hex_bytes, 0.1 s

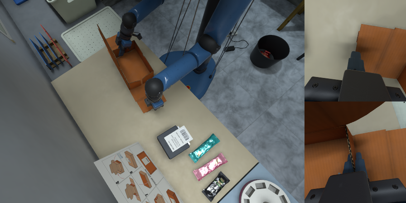R -238 834 608, -40 89 -22, -49 0 87, 7. L -29 810 260, -3 100 -1, -48 -1 88, 0. Base. Camera 1617, -5 94 33, 100 5 0

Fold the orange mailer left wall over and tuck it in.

800800800800800800FF87FF7F580A800800800FF1800800800
